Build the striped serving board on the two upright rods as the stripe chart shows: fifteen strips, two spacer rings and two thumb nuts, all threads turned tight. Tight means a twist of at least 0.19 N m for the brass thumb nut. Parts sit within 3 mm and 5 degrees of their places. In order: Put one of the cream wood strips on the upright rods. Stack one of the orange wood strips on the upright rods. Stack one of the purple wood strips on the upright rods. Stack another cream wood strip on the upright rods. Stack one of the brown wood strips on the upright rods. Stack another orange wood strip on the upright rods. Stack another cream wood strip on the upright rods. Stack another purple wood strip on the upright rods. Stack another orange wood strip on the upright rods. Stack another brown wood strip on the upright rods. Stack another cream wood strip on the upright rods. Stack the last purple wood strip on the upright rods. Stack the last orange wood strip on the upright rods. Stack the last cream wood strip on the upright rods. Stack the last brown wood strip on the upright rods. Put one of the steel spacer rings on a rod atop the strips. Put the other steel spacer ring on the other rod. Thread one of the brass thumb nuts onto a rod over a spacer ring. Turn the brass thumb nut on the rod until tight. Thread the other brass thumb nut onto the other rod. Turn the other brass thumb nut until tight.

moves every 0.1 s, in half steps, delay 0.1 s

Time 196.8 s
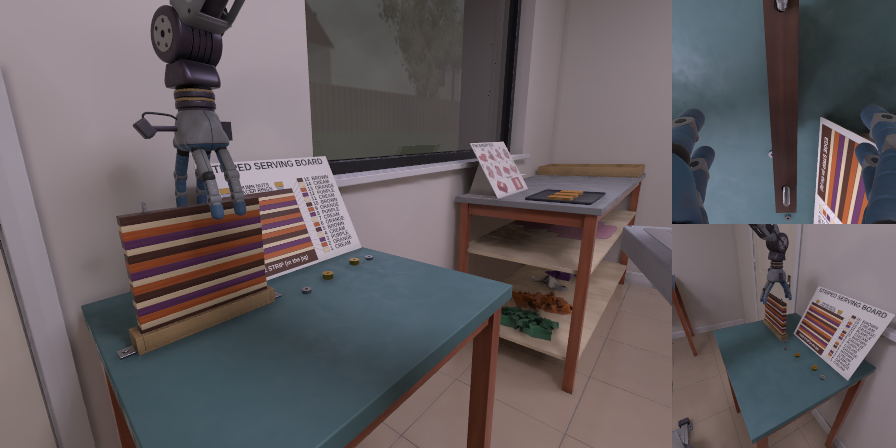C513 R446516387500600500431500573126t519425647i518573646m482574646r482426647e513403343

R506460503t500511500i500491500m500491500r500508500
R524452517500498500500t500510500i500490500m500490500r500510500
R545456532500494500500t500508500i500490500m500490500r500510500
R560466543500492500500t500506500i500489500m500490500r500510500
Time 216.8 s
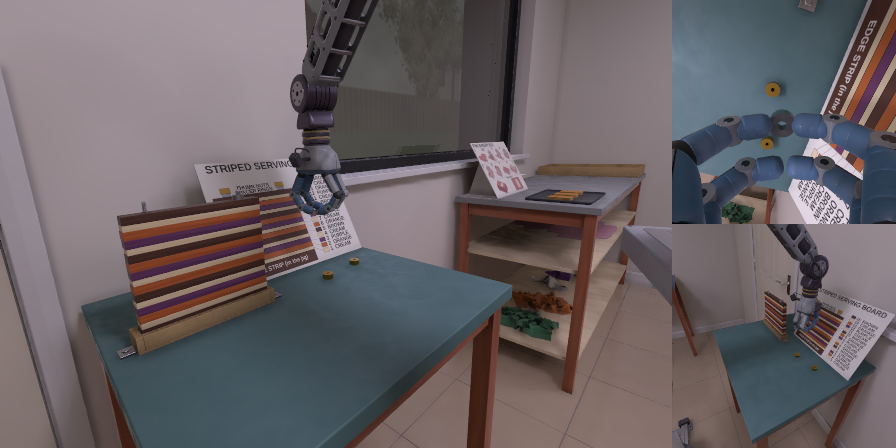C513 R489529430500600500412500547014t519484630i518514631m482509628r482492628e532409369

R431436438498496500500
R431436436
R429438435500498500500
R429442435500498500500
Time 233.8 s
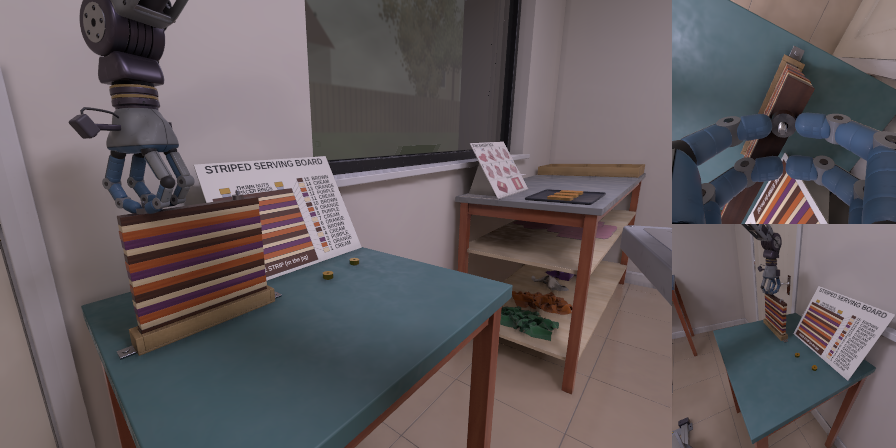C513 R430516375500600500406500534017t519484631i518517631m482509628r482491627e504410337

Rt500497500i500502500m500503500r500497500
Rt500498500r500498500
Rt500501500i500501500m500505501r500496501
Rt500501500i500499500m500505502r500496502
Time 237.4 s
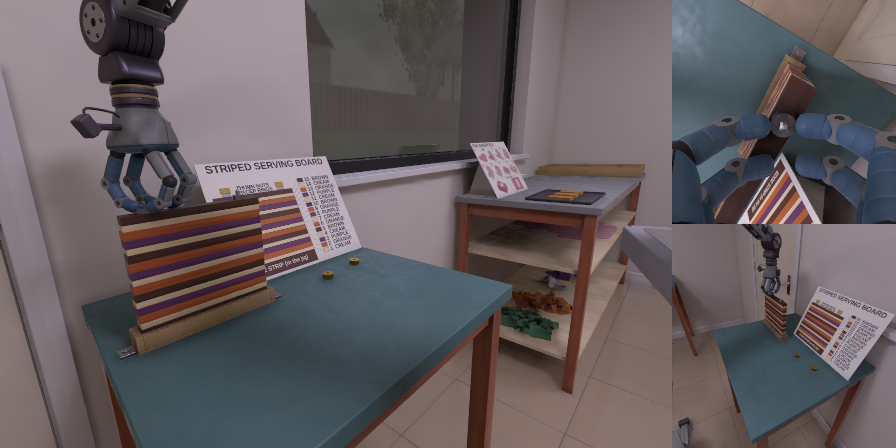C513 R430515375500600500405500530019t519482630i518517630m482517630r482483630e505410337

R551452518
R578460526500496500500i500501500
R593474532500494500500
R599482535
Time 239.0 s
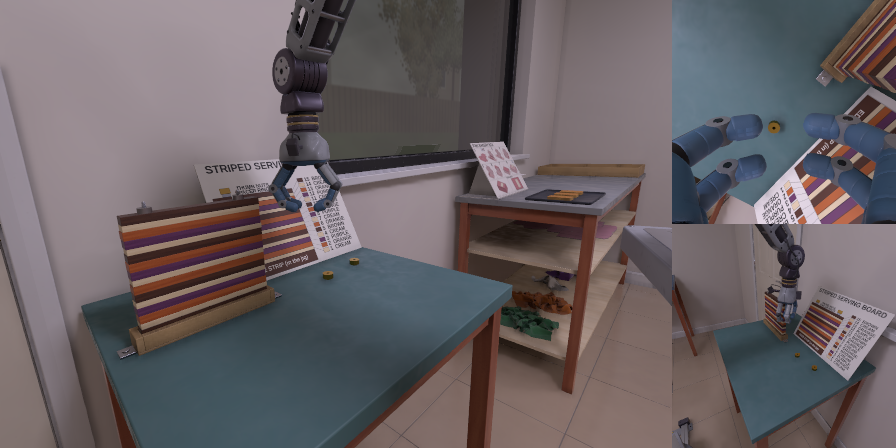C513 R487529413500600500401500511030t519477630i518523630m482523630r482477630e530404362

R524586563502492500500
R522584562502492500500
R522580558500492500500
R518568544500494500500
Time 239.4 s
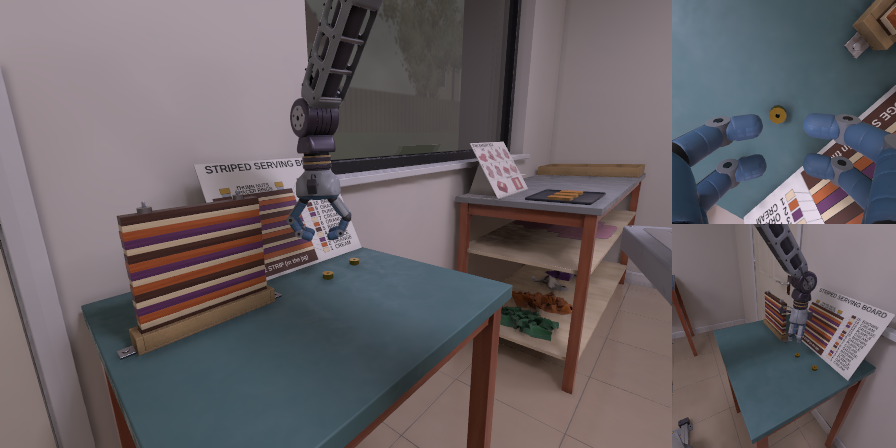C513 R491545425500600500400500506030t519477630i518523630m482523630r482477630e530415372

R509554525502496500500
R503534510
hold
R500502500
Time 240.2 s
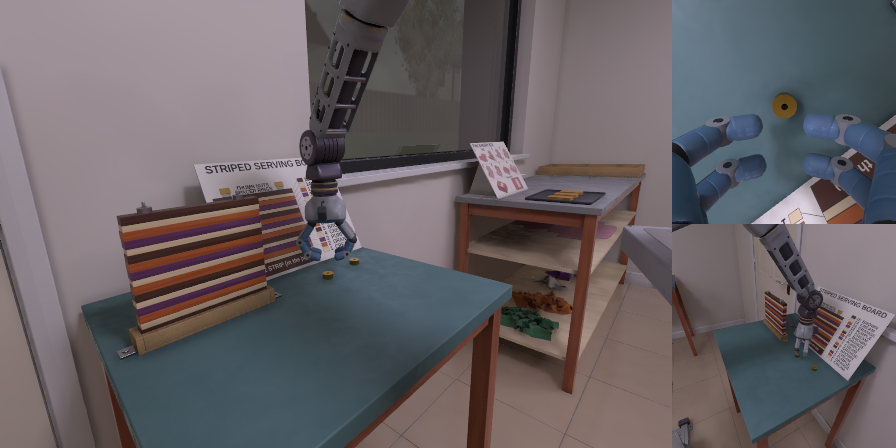C513 R494558431500600500400500503030t519477630i518523630m482523630r482477630e529426378

R502546498500510500500
R500540500500504502500
R500530500
R500520500500502500500
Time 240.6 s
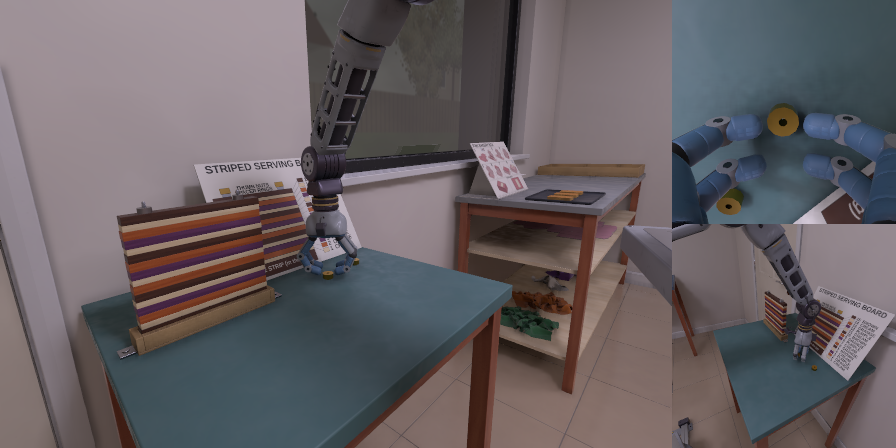C513 R494567431500600500400500510030t519477630i518523630m482523630r482477630e528432380

R500510500
hold
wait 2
Rt500503500i500499500m500499500r500501500
Rt500506500i500496500m500495500r500504500
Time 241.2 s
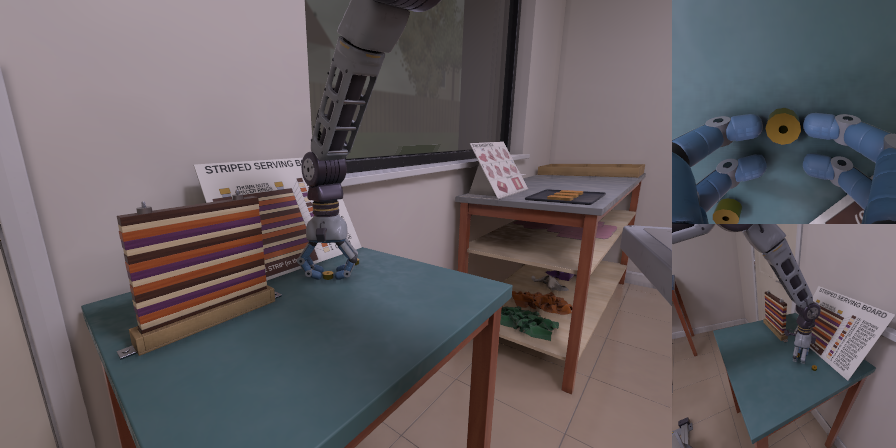C513 R494568431500600500401500510029t519478630i518522630m482523630r482477630e528434381

hold
Ri500496500m500495500r500504500
Rt500497500i500501500m500495500r500504500
Ri500501500m500496500r500504500
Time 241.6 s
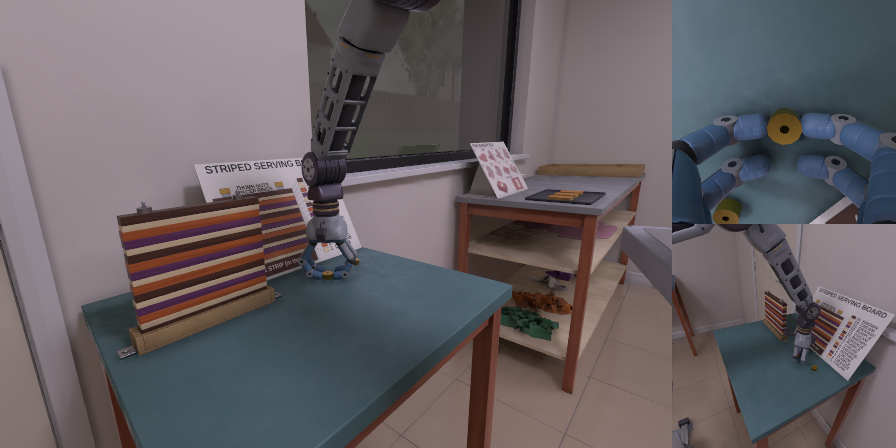C513 R494568431500600500401500510023t519481631i518520630m482517630r482482630e528434381

Rm500497500r500504500
Rt500503499i500495499m500498499r500502499
Rt500506498i500491497m500495497r500505497
Rt500504500i500498500m500499500r500501500
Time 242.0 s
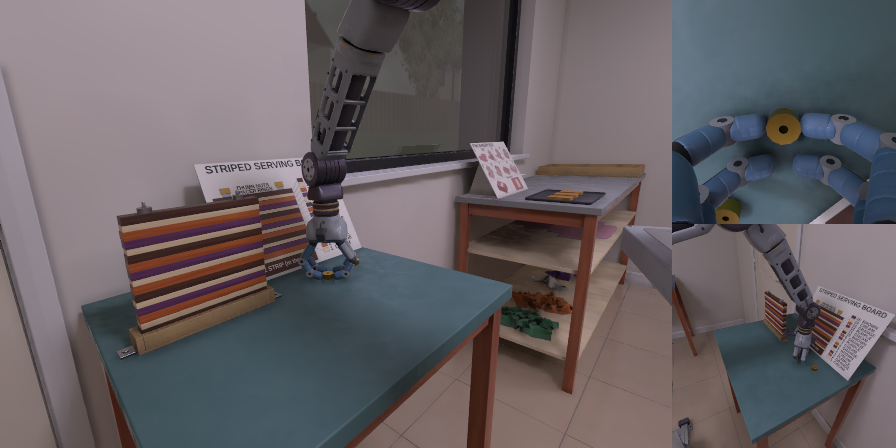C513 R494569431500600500401500510021t519481630i518518630m482513629r482486629e528434381

Rt500501500i500499500m500499501
Rt500503499i500496498m500497500r500503500
Rt500506497i500491495m500493496r500507496
hold
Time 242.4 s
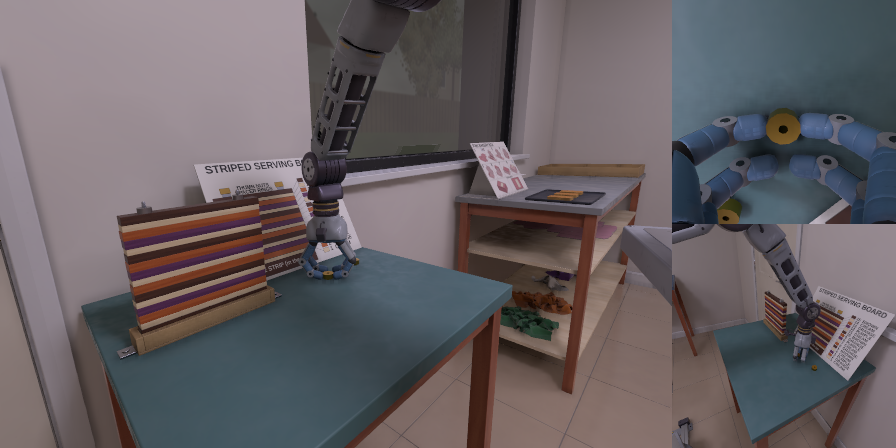C513 R494568431500600500401500510020t519482630i518518630m482511629r482488629e528434381

Rt500507497i500490496m500494497r500506497
Rm500496500r500504500
Rt500507497m500497500
hold
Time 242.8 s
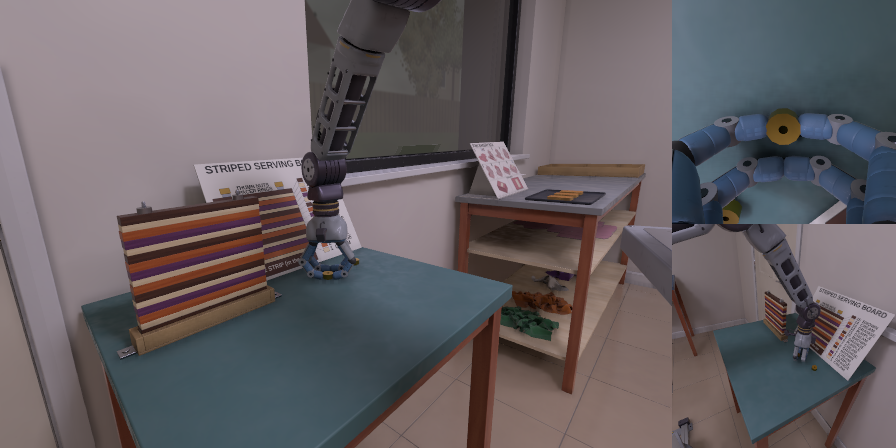C513 R494569431500600500401500510019t519483630i518517630m482506627r482493627e528434381

hold
R500478500500498500500t500506497i500492497m500499499r500501499
R497454496500494500500t500505498i500493498
R491428481500472500500t500504498m500501500r500499500
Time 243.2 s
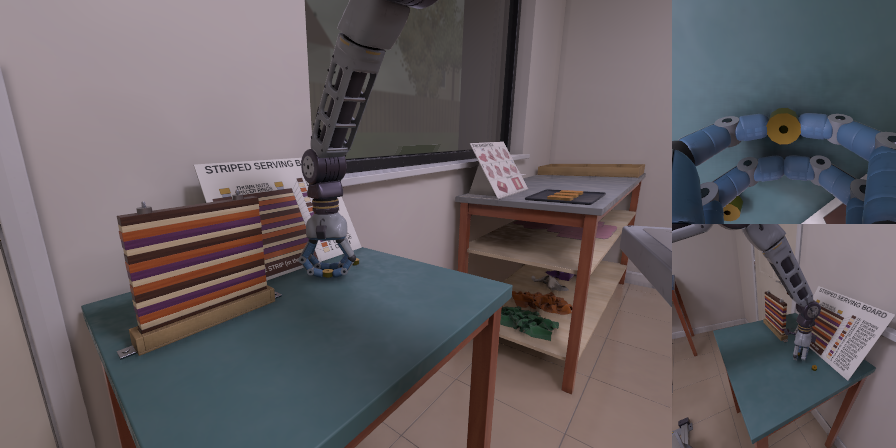C513 R494564431500600500400500508019t519483630i518518630m482506628r482493628e528430379

R485416464500448500500i500494498
R481408450500426500500m500501501r500499501
R476410443500414500500
R474412439498408500500
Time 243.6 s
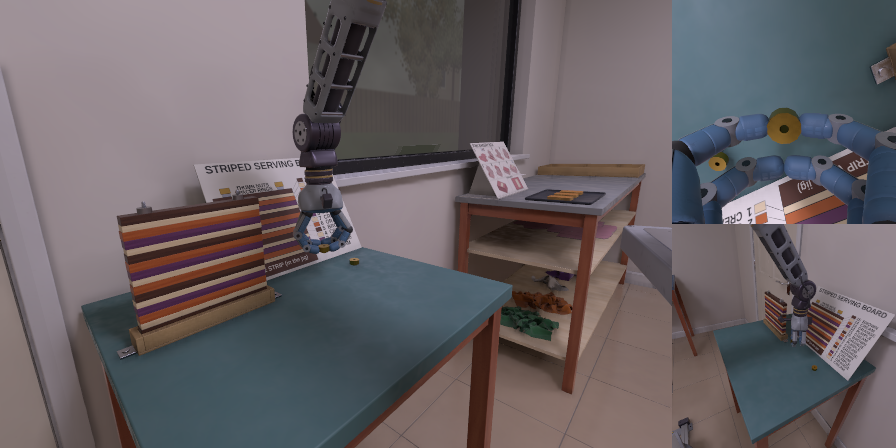C513 R490545421500600501409500460019t519483630i518518631m482508628r482492628e529413370

R474410437498406500500
R476410439498406500500
R476410439500406500500
R474412439500406500500
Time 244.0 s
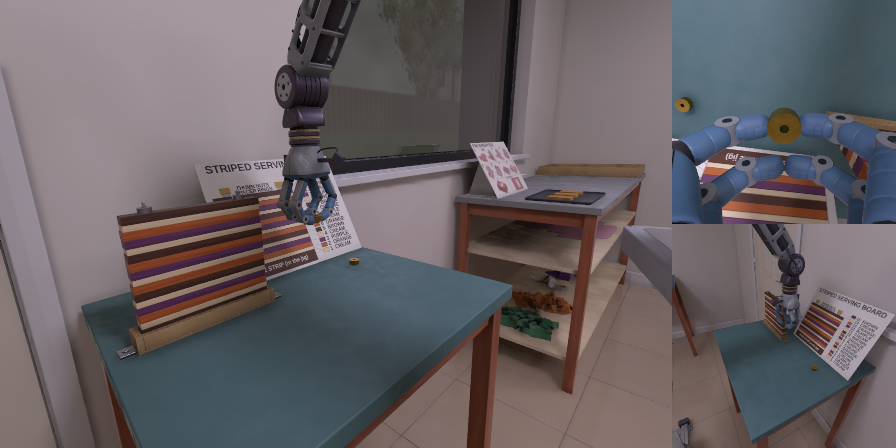C513 R485526408500600501456500410019t519483630i518518631m482508629r482492629e530398357

R474412437498408498500
R470414437498410498500
R461418436498412500500
R447430436498420500500
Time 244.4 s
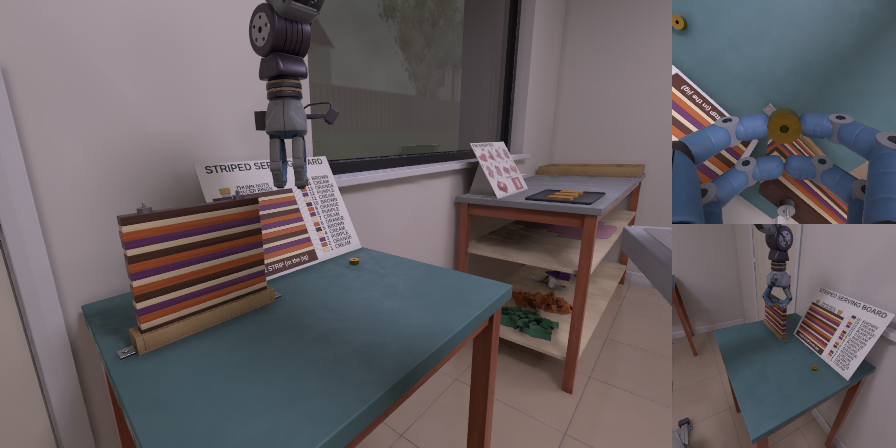C513 R479510396500600500513500401019t519483630i518518631m482508629r482492629e532390347

R432444440500432500500
R416460444500448500500
R408474447498460500500
R401488452498472500500
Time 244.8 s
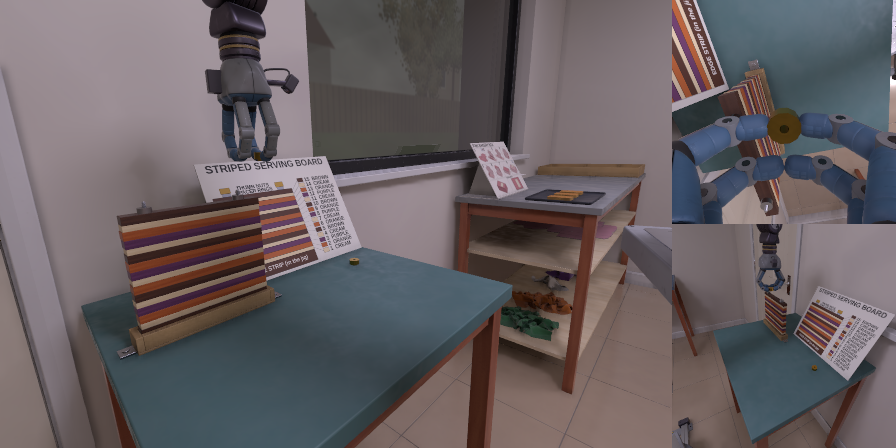C513 R464499383500600500556500417019t519483630i518518631m482508629r482492629e530386337

R397494455500480500500
R396500457500484500500
R398502459500486502500
R402502462500486502500
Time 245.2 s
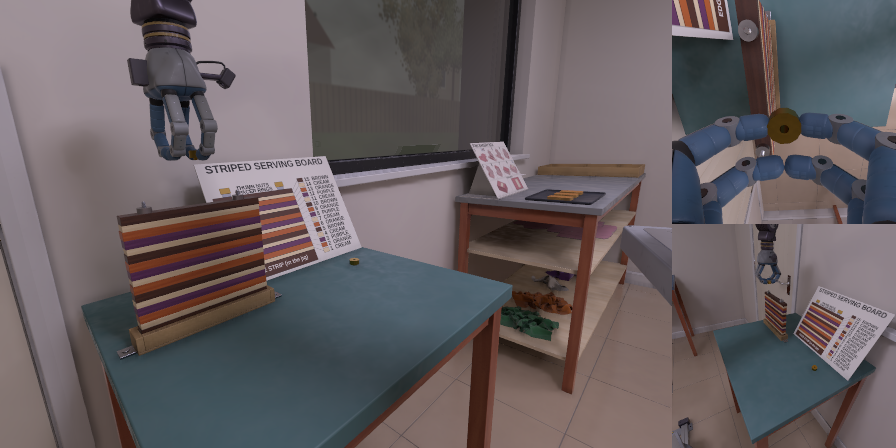C513 R442498374501600500568500427019t519483630i518518631m482508629r482492629e518393334

R410504463498488500500
R438516476498492500500
R468524488500496502500
R489518495
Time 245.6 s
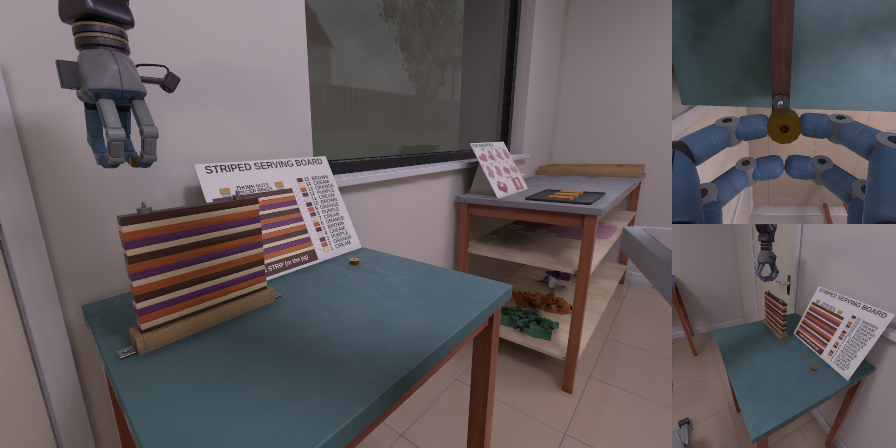C513 R426500367501600500573499432019t519483630i518518631m482508629r482492629e507404332

hold
Rt500503499i500493497
hold
R500502502
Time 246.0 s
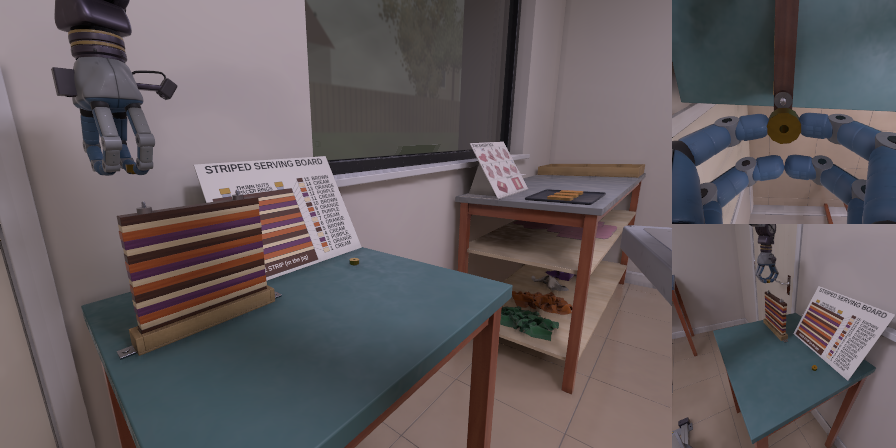C513 R425502367500600500574500432019t519483631i518518631m482508629r482492629e506405331

R500520502
R500538502
R500544502
R500538502
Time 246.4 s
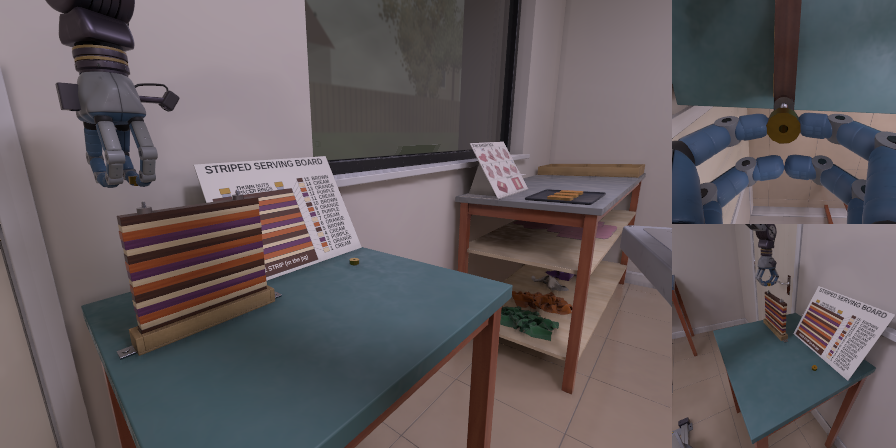C513 R425507367500600500573500432019t519483631i518518631m482508629r482492629e505407332

R500524502
hold
hold
hold
hold
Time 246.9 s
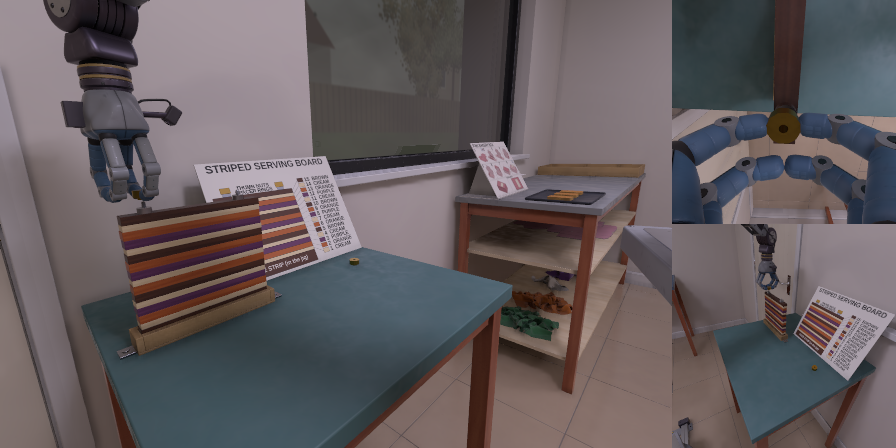C513 R425511368500600500573500432019t519483631i518518631m482508629r482492629e503409333

R500502498
R500504498
R502506498
R502504500
R500504500
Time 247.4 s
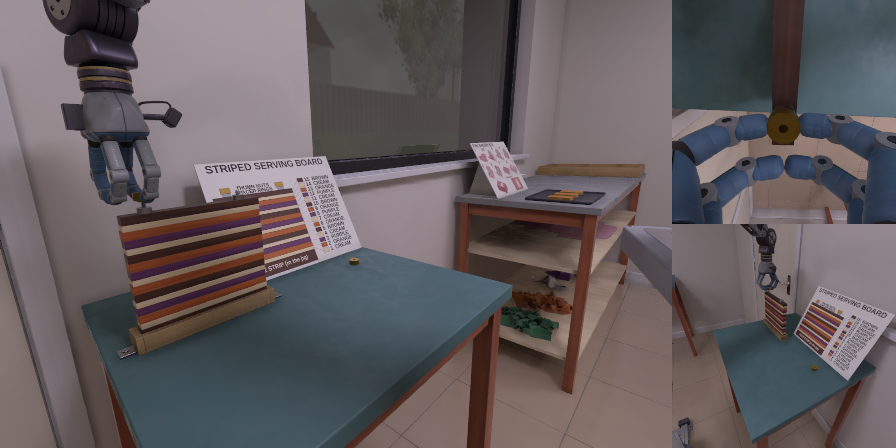C513 R425512367500600500573500432019t519483631i518518631m482508629r482492629e503409333

R498504500
R500506500
R500506500
R500506500
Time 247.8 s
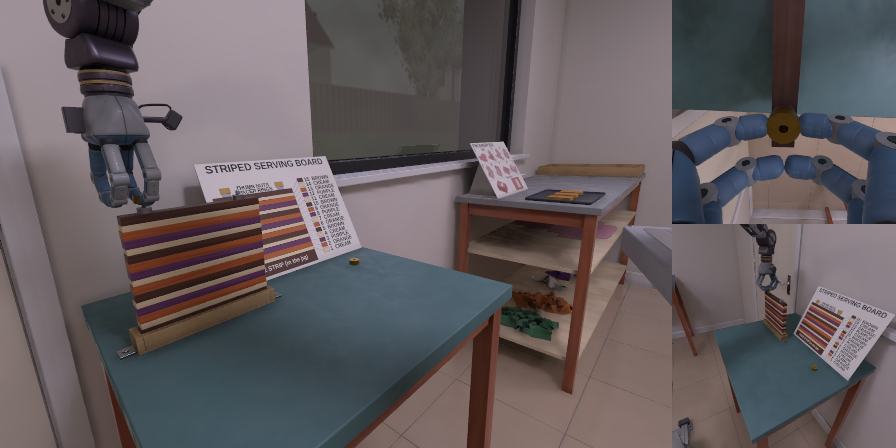C513 R425513367500600500573500432019t519483631i518518631m482508629r482492629e503409333

R500506500
hold
R500500500t500504498i500493496m500499499r500501499
Rt500505498i500492496m500498499
hold
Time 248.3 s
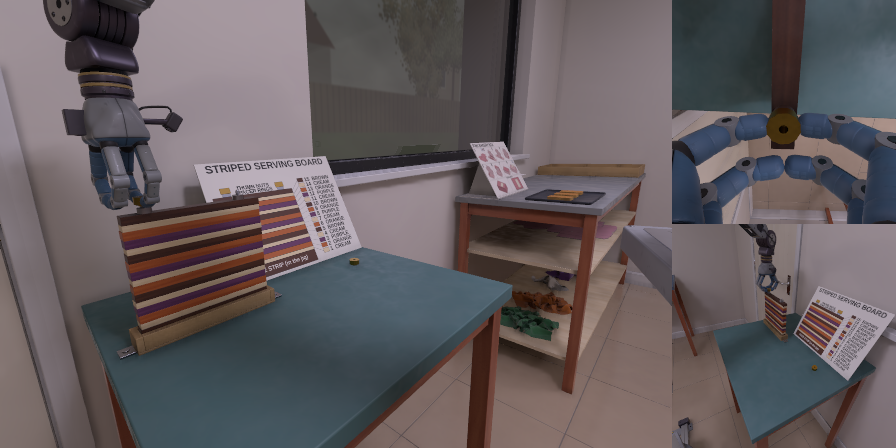C513 R425514367500600500573500432019t519483631i518518630m482507628r482492628e503410333

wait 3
R500500502500504500500
R496500503500522500500
R495500507500546500500
R493500511500576500500
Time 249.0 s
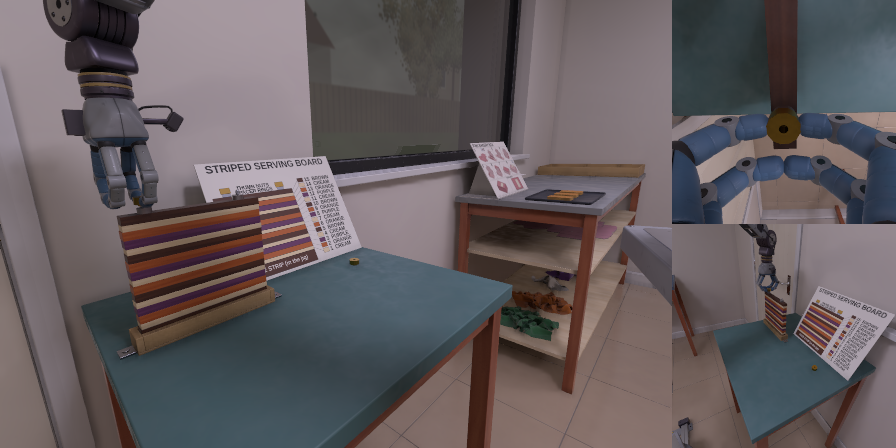C513 R425514368500600500566500424019t519483631i518518630m482507628r482492628e503410333

R492502515500602498500
R494502519500616498500
R498500518500618500500
R504500518500618500500
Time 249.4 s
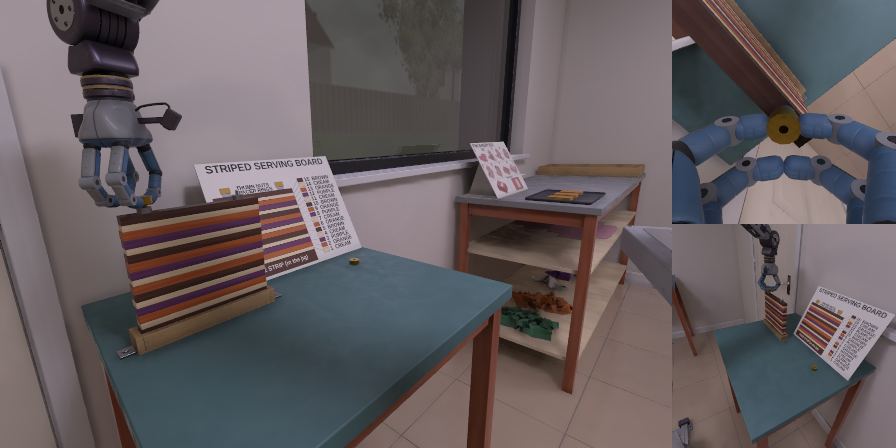C513 R424514371500600500496500400019t519483631i518518630m482507628r482492628e502413335

R508500517500618500500
R512500517502618500500
R516500514502618498500
R517500510500618500500
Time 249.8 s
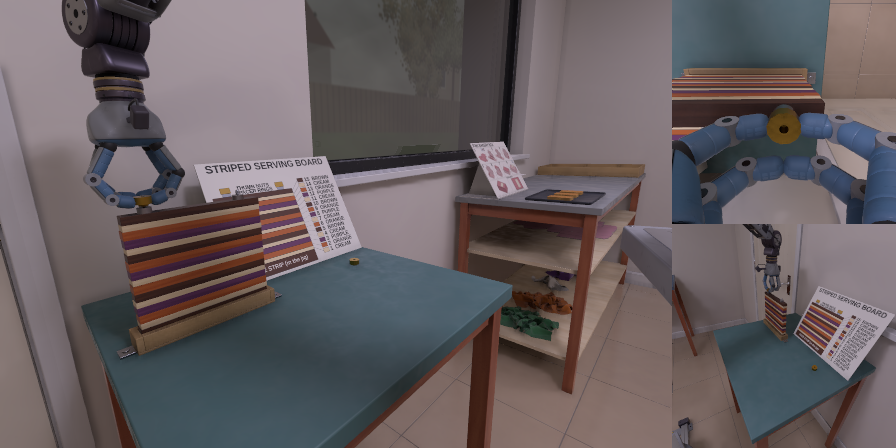C513 R426514375500600500422500438019t519483631i518518630m482507628r482492628e503412336

R519500506500618500500
R520500501500618500500
R518502500500618500500
R519500493500618500500
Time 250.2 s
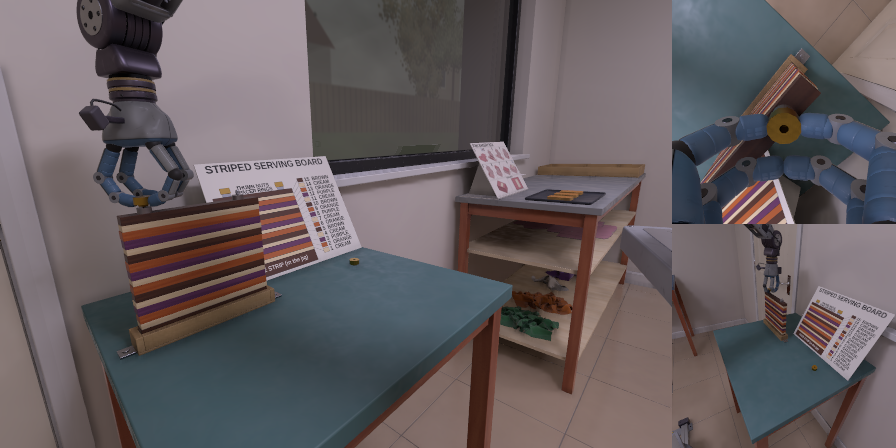C513 R430514375500600500405500530019t519483631i518518630m482507628r482492628e505409337

R517500490500618498500t500504498i500493497m500501500
R514500486500618498500
R510502485500618500500
R508500483502618500500
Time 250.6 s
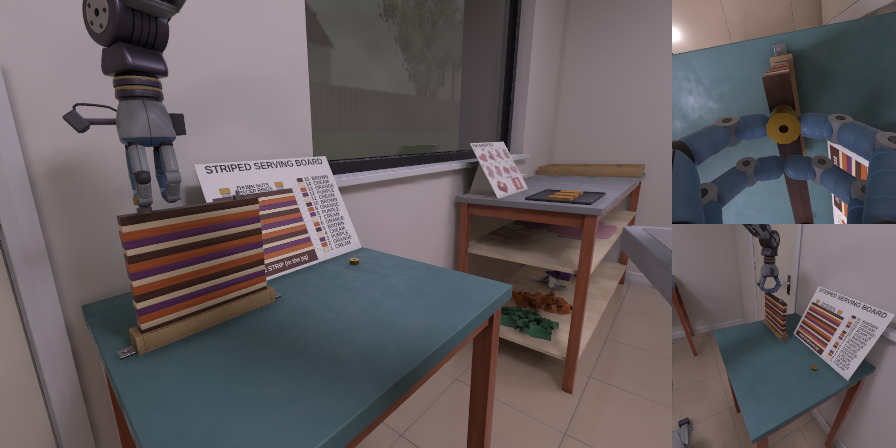C513 R433514373500600500452500588019t519483631i518518630m482507628r482492628e506407336

R504500481500618498500i500491496m500498499r500501499
R497500480500618498500t500506497r500502499
R493502481500618500500m500497499
R490502483502618500500m500498499
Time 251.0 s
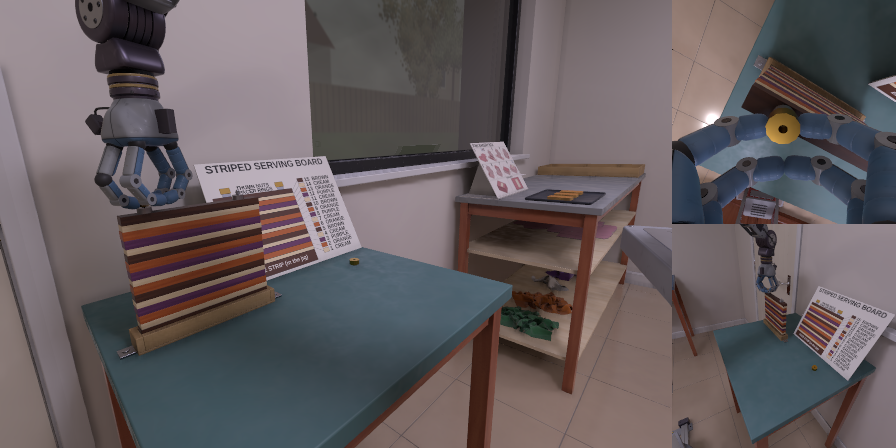C513 R433514368500600500546500589019t519483630i518517630m482507628r482493627e507405334

R488500485502618500500
R485500490500618498500
R483500494500614500500
R484502498500596500500t500505498i501493497m500499500r500501500
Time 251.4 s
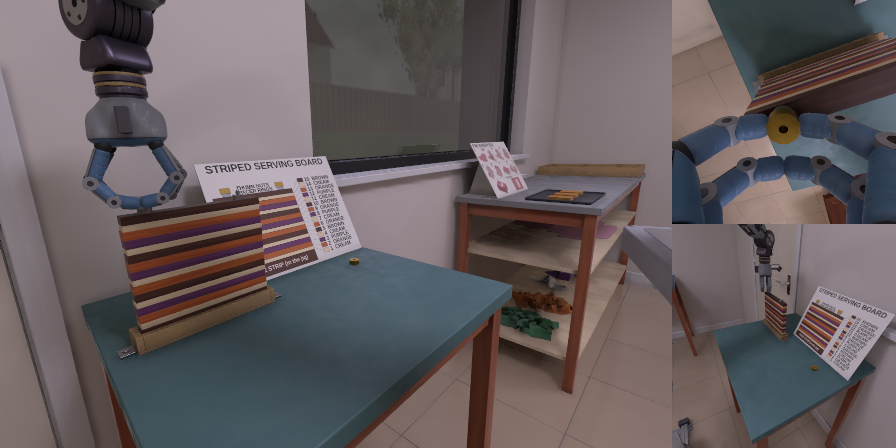C513 R429514366500600500597500524019t519483630i518517630m482506628r482493627e505406332

R488500500500572500500m500499500
R492502501500542500500m500501500r500501500
Rt500504498r500499500
Ri501494497
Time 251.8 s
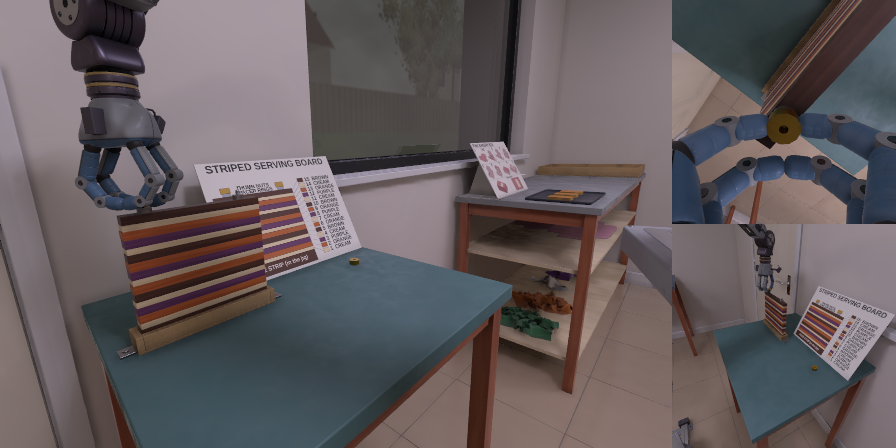C513 R428514366500600500599500489019t519483630i518518630m482507628r482493628e504407332

hold
Rt500503499i500495498r500501500
Rt500501500i500498500r500501500
Rt500499500i500499500r500500501
Ri500501500m500501500r500499500
R502502500500496500500t500499500m500502500r500498500
R504500499500478500500t500499500i500501500m500502500
R508500499500454500500t500497500i500503500m500504500r500496500
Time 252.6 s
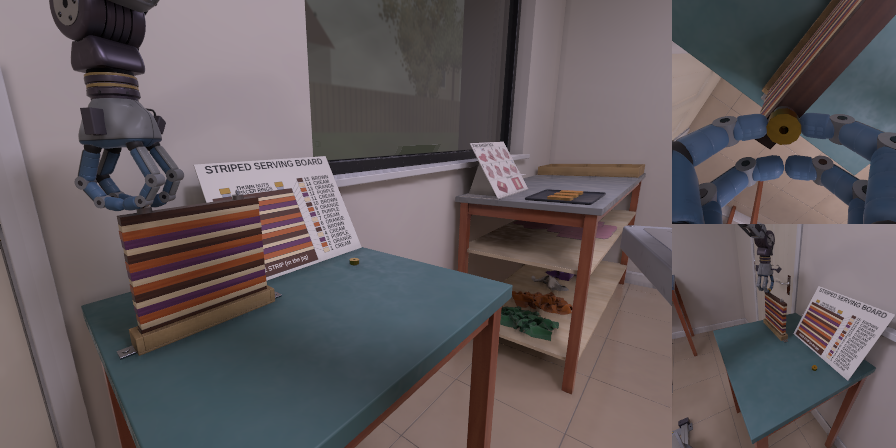C513 R428514366500600500600500491022t519481630i518519631m482508628r482491628e504407332

R512500500500424500500t500494500i500506500m500509501r500491501
R517500504500398500500t500497500i500505500m500511502r500490502
R517498508498384500500i500502500r500492502
R516498512498382500500t500501500i500499500r500495501
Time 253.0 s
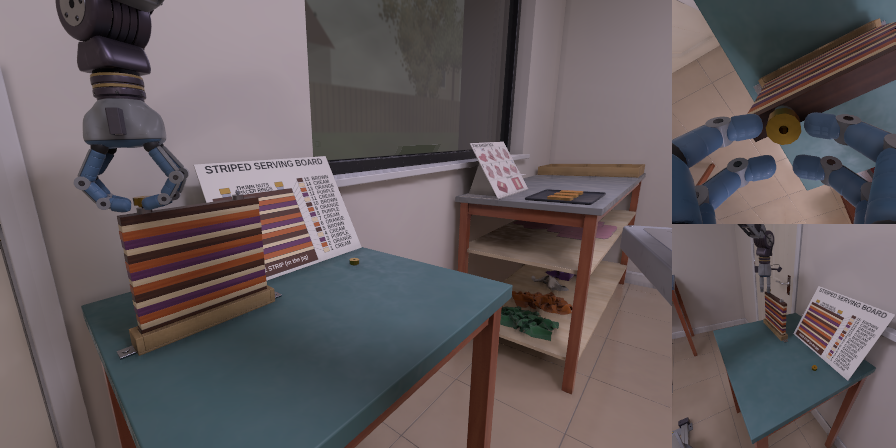C513 R431514367500600500586500551032t519477630i518524631m482518629r482482630e506405333

R512500515500382500500t500501500i500498500m500503501
R508500517500382500500i500498500
R505500520500382500500
R501500520498382500500i500499500
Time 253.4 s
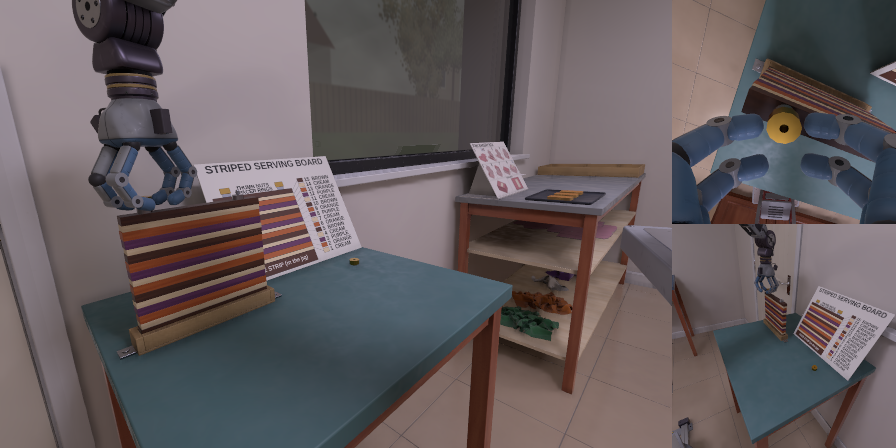C513 R433514369500600500527500596029t519478630i518523631m482521630r482479630e507405334

R496500519498382500500
R492502519498382502500
R488500516500382502500
R486500514500382500500
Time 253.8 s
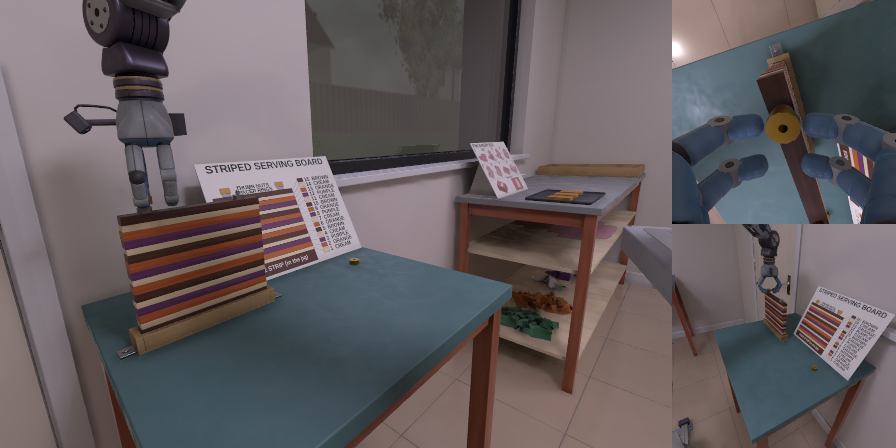C513 R432514373500600500444500583028t519478630i518522631m482522630r482479630e507407336

R483500508500380500500
R483500506500382500500
R480500501500382500500
R479502497498382500500
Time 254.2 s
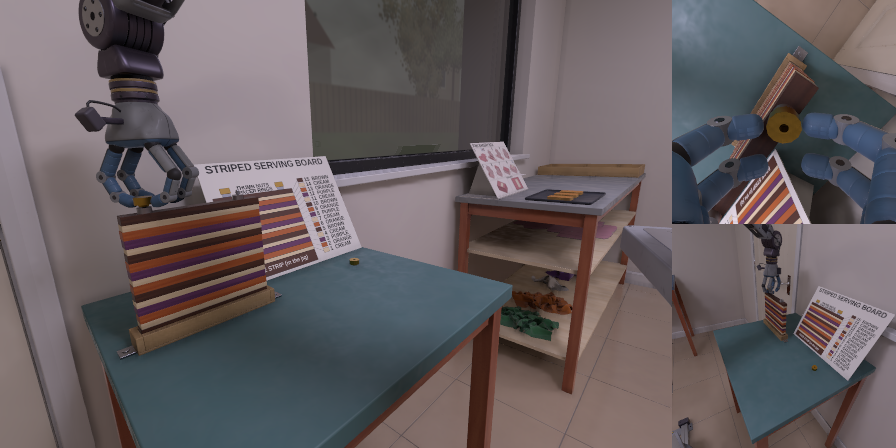C513 R429514376500600500401500510028t519478630i518522631m482522630r482479630e505410337

R481502492498382500500
R485498490500382502500
R486500486500382502500
R490500483500382500500
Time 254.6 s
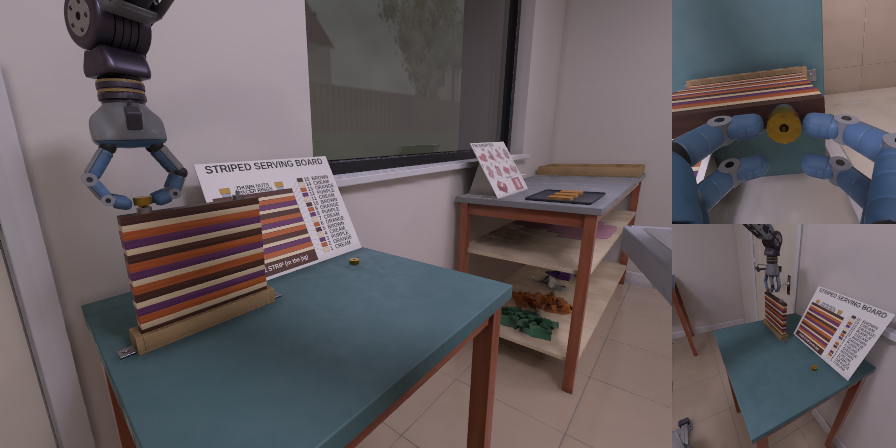C513 R425514374500600500428500431028t519478630i518522631m482522630r482479630e502413337

R494500483498382500500
R497500480498382500500
R501500480500382500500
R506500481500384502500
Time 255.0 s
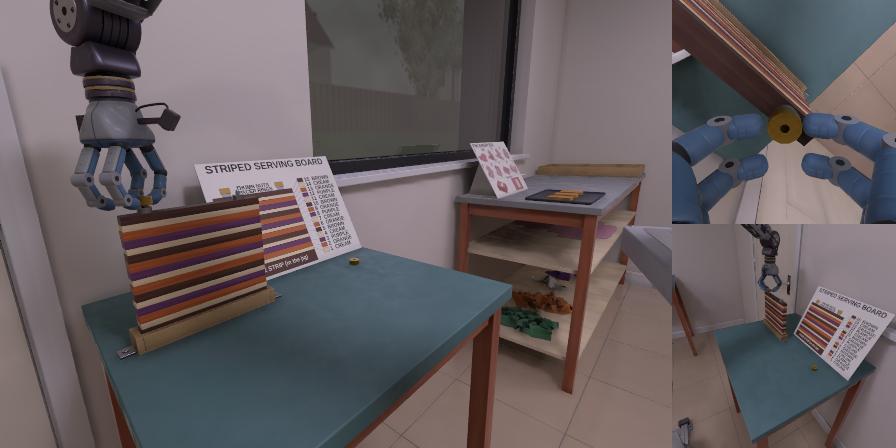C513 R424514371500600500507500400028t519478630i518522631m482522630r482479630e502413335

R508500487500404502500
R509500493500428500500
R505500495500460500500
R502500500500486500500
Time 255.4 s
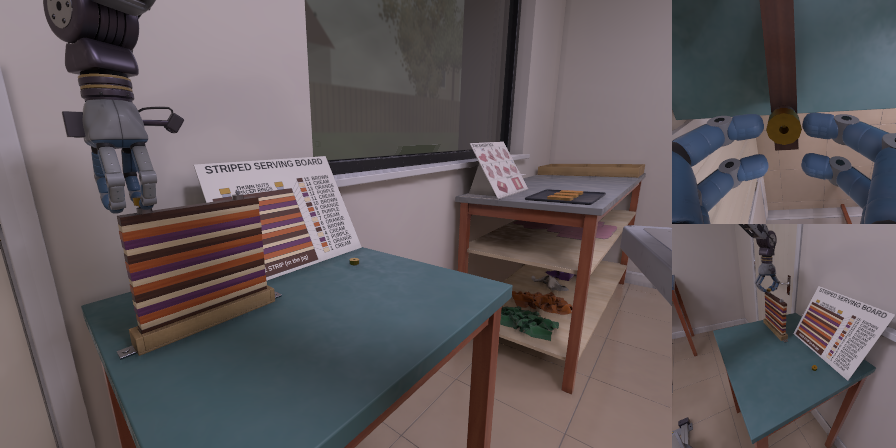C513 R425514367500600500573500431028t519478630i518522631m482522630r482479630e503410333

hold
hold
Rt500502500i500498500m500499500r500501500
Rt500505500i500495500m500495500r500505500
Ri500495500
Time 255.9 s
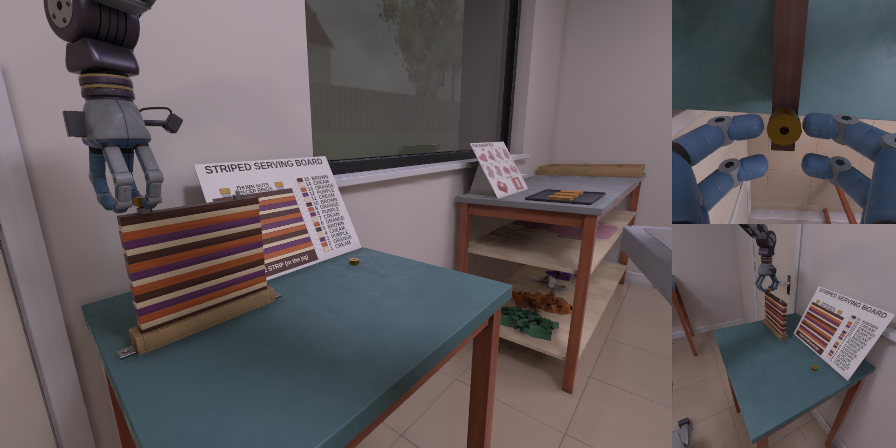C513 R425514367500600500574500433027t519478630i518522631m482522630r482479630e503410333

R500500500500502500500t500504500i500495500m500495500r500505500
Rt500498500i500499499m500499500r500501500
R500500500500504500500t500506496i500487493m500489494r500511494
R496500503500520500500t500514491i500477485m500479486r500521486
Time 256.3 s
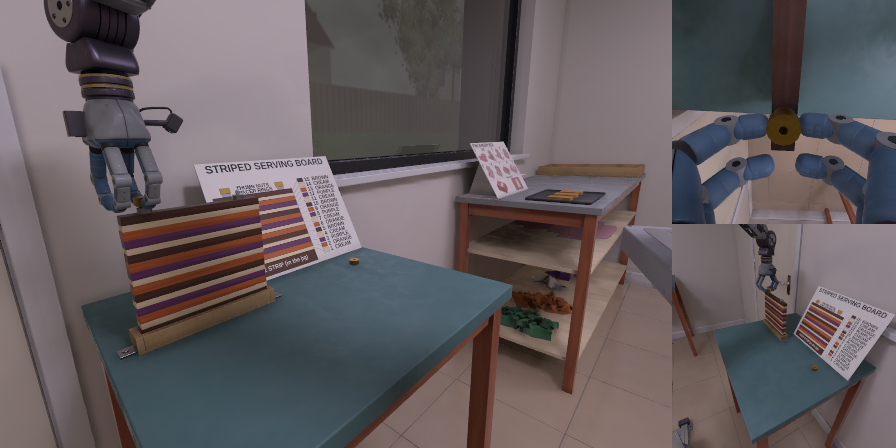C513 R425514367500600500574500433021t519482631i518518631m482516630r482484630e503410333

R495500505500544500500t500519487i500472479m500475481r500525481
R491498509500576500500t500517490i500475483m500485491r500514491
R492498515500604500500t499517492i500475486m500486494r500513494
R494498519500616500500i500476486m500487494
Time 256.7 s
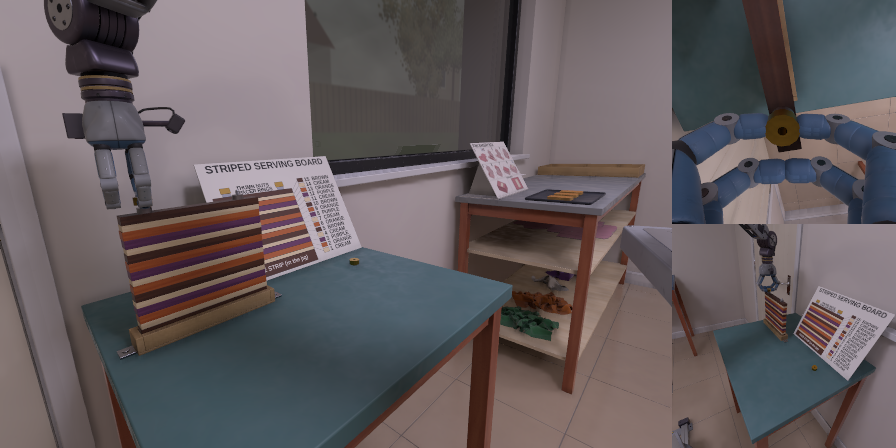C513 R424514368500600500549500413016t520483629i518516629m482506624r482494624e502411334

R500498518500618498500t499516491i500476486
R504500518500618498500t500513492i500479488m500491494r500509494
R507500519500618500500t500509495i500484492m500496498r500504498
R510500517500618500500t500507496i500488494m500499499r500501500
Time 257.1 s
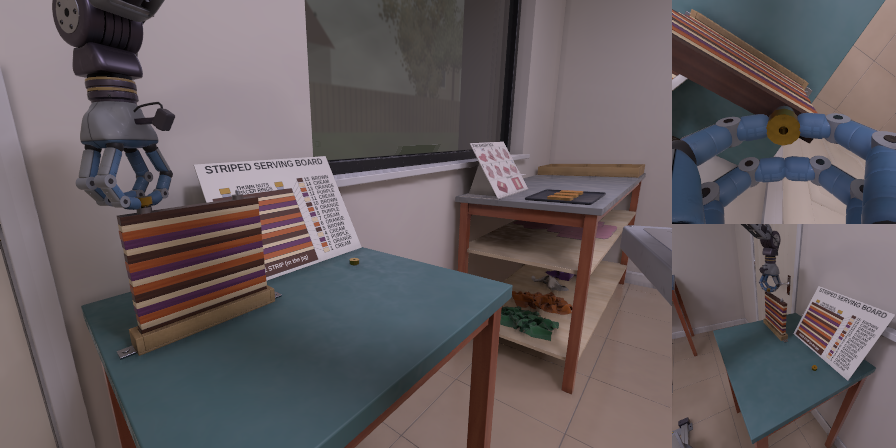C513 R424514372500600500466500406016t518484630i518516630m482506626r482495626e502413336

R516500514500618498500t500505497i500491496m500502501r500498501
R517500510502618498500t500504498i500492497m500503502r500496502
R519500506502618500500t500503498i500493497m500504502r500496502
R520502501500618500500t500502499i500494498m500504502r500496502
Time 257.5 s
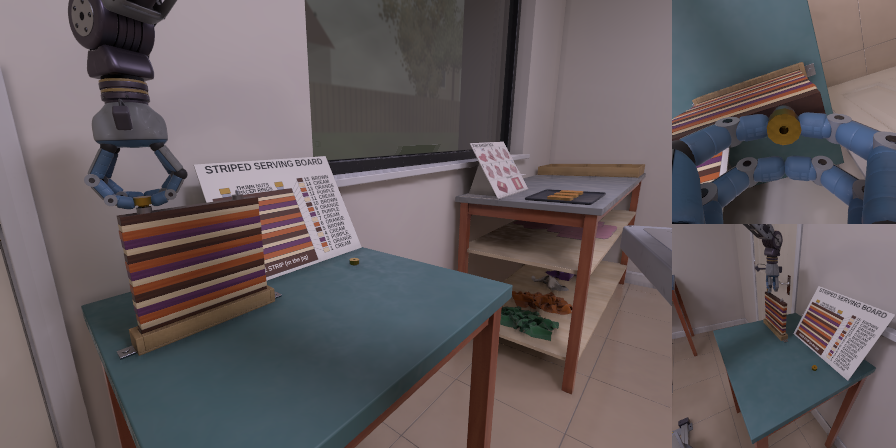C513 R427514375500600500403500476018t518483631i518517631m482508628r482492628e504411337

R522500499500618500500i500495498m500504501r500496501
R520502495500618498500t500502499i500496498m500503501r500497501
R519500489500620498500i500496499
R514500486500620500500i500495498
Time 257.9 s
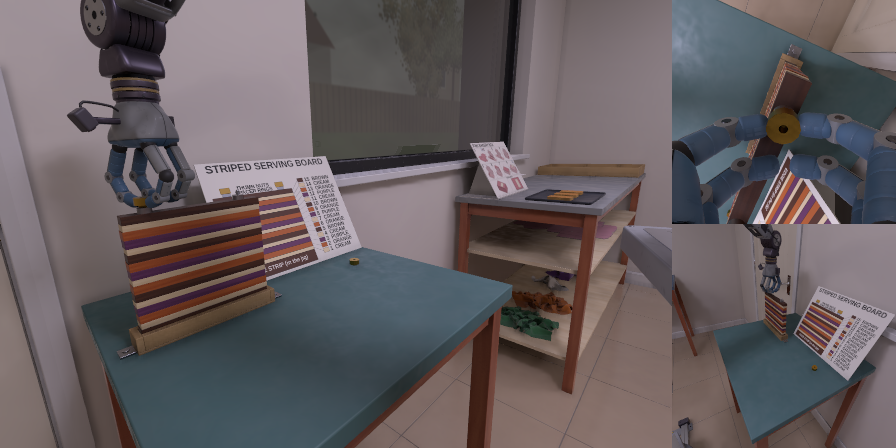C513 R431514375500600500419500559019t518482631i518517631m482513629r482488629e506408336

R512500484502618500500t500505498i500493497m500497499r500503499
R508502483500618498500t500506497i500490496m500495498r500505498
R503500479500618498500t500507497i500490496
R499500480500618500500t500506497i500491496
